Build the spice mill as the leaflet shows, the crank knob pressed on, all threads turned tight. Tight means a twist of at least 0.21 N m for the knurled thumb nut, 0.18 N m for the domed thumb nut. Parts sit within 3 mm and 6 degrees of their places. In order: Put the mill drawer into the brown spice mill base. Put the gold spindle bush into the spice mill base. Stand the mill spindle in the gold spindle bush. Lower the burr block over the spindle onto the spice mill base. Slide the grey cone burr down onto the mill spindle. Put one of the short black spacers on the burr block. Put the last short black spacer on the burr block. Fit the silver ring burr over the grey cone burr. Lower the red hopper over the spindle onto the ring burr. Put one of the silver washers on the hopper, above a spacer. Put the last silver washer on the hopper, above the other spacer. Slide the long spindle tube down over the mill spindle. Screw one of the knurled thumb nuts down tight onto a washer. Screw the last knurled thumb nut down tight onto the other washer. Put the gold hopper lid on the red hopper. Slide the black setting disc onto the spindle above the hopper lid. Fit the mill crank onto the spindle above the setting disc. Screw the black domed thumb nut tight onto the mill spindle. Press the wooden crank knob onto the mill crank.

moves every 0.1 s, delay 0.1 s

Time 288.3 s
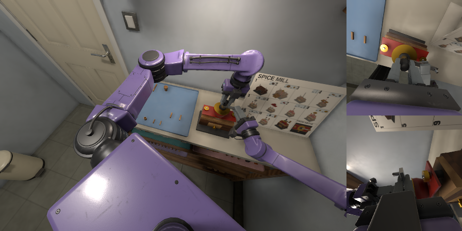C558 R581620338485499599500600501007e620575220 L565615340499600500598501481024e482565343 E540558

hold
hold
L500500500500517500500
L500500500500530500500e501509500
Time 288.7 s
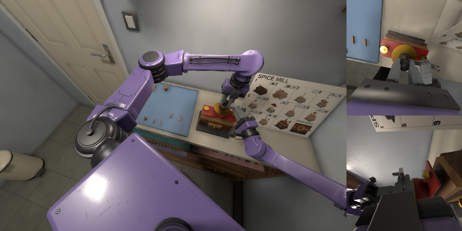C558 R581620338485499599500600501007e620575221 L565615340500600500597500477024e482565343 E540558

L500500500500530500500
hold
hold
hold
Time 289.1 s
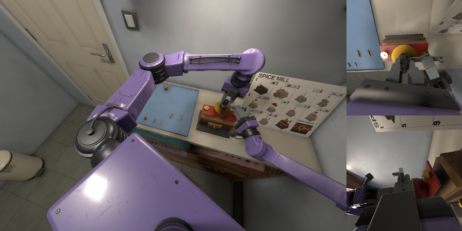C558 R581619338485499599500600501007e620574220 L565613340499600500587501450024e482567343 E540558

hold
L500502500500520499500
Re500500499 L500504500500539499500e500515500
L500505500500554500500e500520500
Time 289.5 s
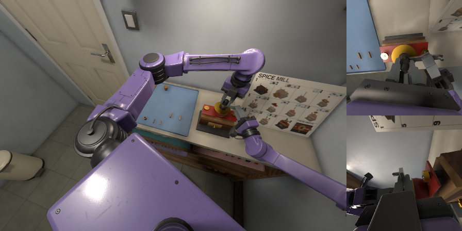C558 R581619338485499599500600501007e620574220 L565614340500600500580500441024e482567343 E540558

Re500498500 L500505500500558500500e502522499
L500503500500559500500e503521498
L500500500499556500500
L500500500499540500500
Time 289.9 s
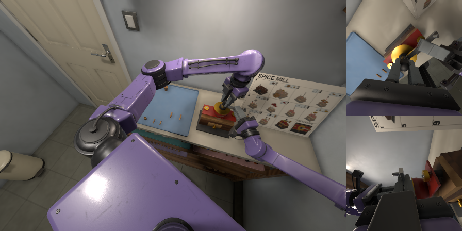C558 R581620338486499599500600501007e620575221 L565614340500600500526500404024e483574343 E540558

L500500500500522500500
hold
hold
hold
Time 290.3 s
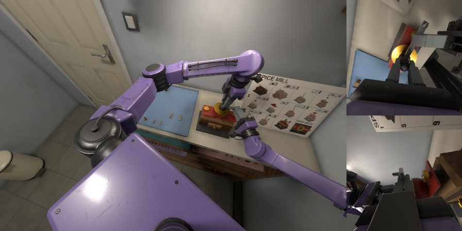C558 R581620338486499599500600501007e620575221 L565615340500600500500500400024e483577343 E540558

L500500500500517500500
L500500499500531500500e502511498
L499500499500530500500
L500500499500518500500
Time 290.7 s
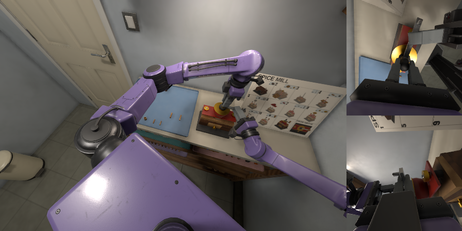C558 R581620338486499599500600501007e620575221 L565615340500600500480500402024e484578342 E540558

hold
hold
hold
L499500500500517500500
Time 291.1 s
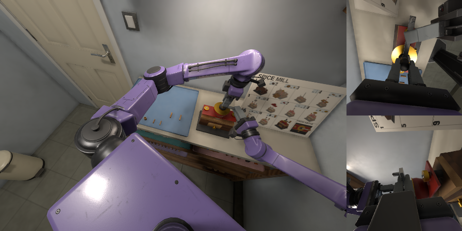C558 R581620338486499599500600501007e620575220 L566614340500600500471500404024e484579342 E540558

L499500500500531500500
L499500500500530500500
hold
hold
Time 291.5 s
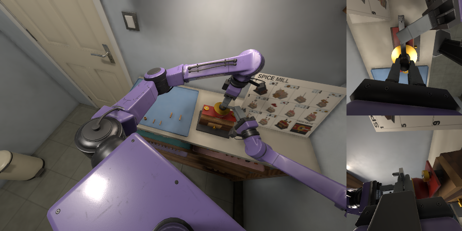C558 R581620338485500599500600500007e620574220 L565614340500600500446500416024e484581342 E540558

hold
hold
L500500499500511500500e501505499
L500500499500519500500
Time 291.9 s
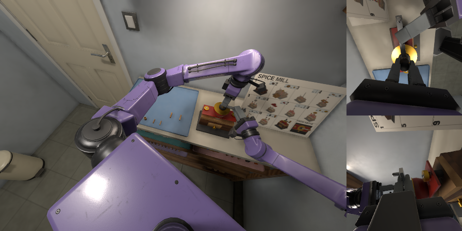C558 R581619338486499599500600501007e620574220 L565614340500600500443500418024e484581342 E540558

L500500499500518500500
L500500500500511500500
hold
hold
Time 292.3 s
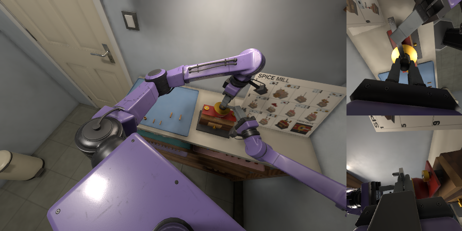C558 R581619338486499599500600501007e620574220 L565614340500600500431500428024e485582341 E540558

hold
L500499499500479500514e498496501
L500499499500457500500
L500499500500440500500e496484504
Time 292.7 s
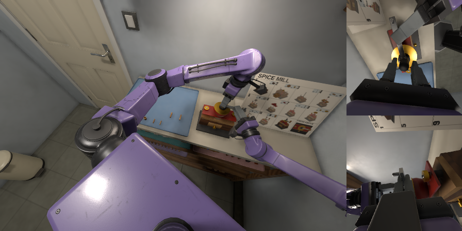C558 R581619338485500599500600500007e620574220 L565614340500600500440500420038e485582341 E540558

L499499500501435500500
L499500500500434500500e495481504
L500500500500434500500
L500500500500434500500e497482502
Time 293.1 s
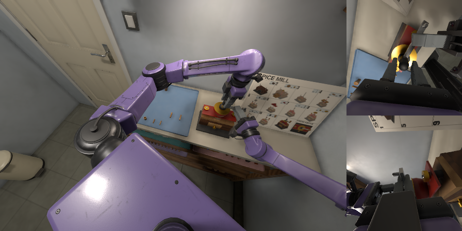C558 R581619338485500599500600500007e620574220 L565614340500600500511500401038e483576343 E540558

L500499500500434500500
L500499500500434500500e496484501
L500499500500434500500
L500500500500434500500e497484500
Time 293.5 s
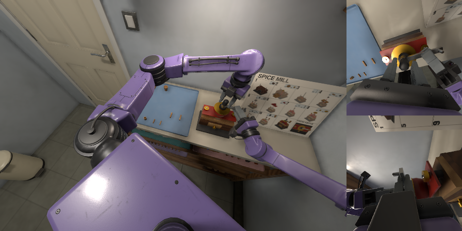C558 R581619338485500599500600500007e620574220 L565614340500600500578500437038e482569343 E540558

L500500500500437500462
L499500500500455500500
hold
hold
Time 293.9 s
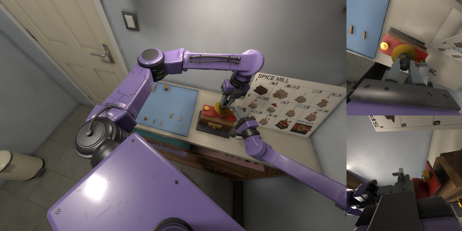C558 R581619338485500599500600500007e620574221 L565614340500600500600500498024e482563343 E540558

hold
L500502501500503500500
L500505500500510500500
L500506500500526500500e499513501
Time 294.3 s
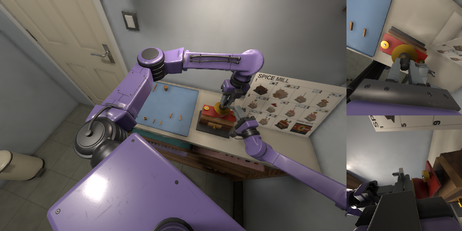C558 R581619338485500599500600500007e620574221 L565614340500600500600500500024e482563343 E540558

L500506500500544500500e501517501
L500506501500556500500e502521501
L500505501500559500500e501520501
L500505500500543500500
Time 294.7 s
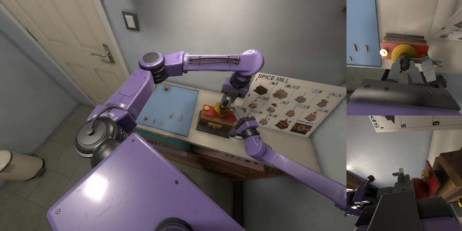C558 R581619338486500599500600500007e620574221 L566614340500600500589500454024e482567344 E540558

L500505500500524500500
hold
hold
hold
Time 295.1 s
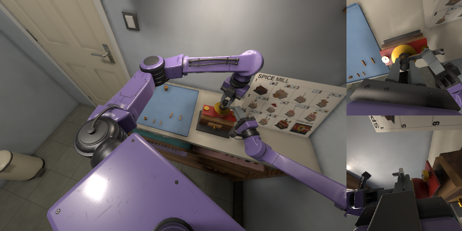C558 R581620338486500599500600500007e620575221 L566615341500600500573500432024e482570344 E540558

L500505500500502500512
hold
hold
hold
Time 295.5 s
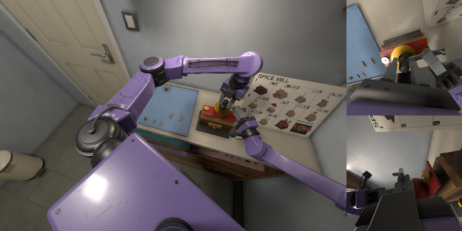C558 R581620338485500599500600500007e620574220 L565616340500600500572500431036e482570343 E540558

L499498499
L500493499
L500485500
L500472500
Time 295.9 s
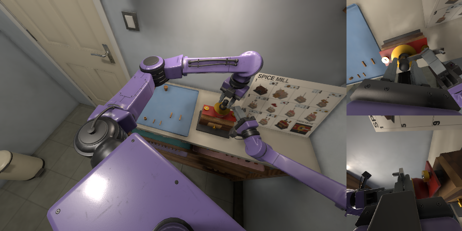C558 R581620338485500599500600500007e620574220 L565615340500600500572500430036e482570344 E540558

L498462502500499500500
L490465508500496500500e494481501
L481476517500491501500e484488504
L468497529499486501500e470498509
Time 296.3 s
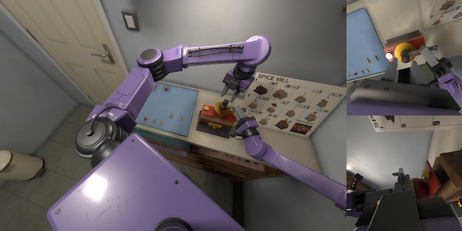C558 R581619338485500599500600500007e620574221 L563603343500600501574500433036e480563344 E540558

L458514538499481500500e459507512
L450526545500477500500e449513512
L447531547500476500500e448515509
L446532547500475500500e451516506
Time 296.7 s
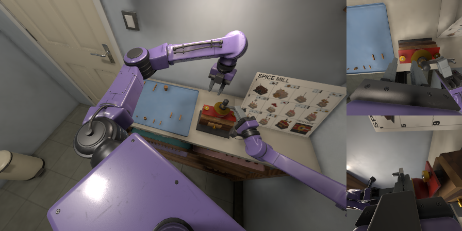C558 R581619338485500599500600500007e620574220 L550608354500600500587500450036e469565347 E540558

L447533547500476501503e452515502
L447532547500476501500e457513501
L447533548500476501506e461514497
L447532547500475500500
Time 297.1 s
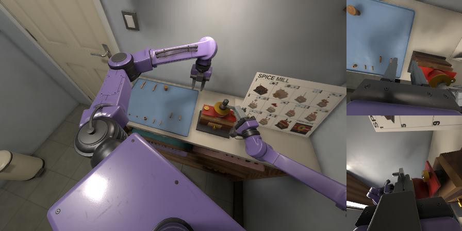C558 R581619338485500599500600500007e620574220 L531619371500600500597500477036e453570348 E540558

L447532547500475500508
L447532547501476500500
L447532548501476500500
L447532548501476500500e481509495
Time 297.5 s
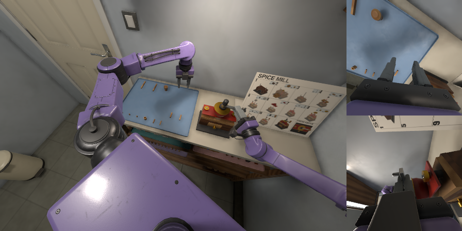C558 R581619338485500599500600500007e620574220 L513630387500600500600500506044e441573346 E540558

L447532547500476500500e487512496
L448531546500476500500
L452529543500478500500
L462523534501482500500
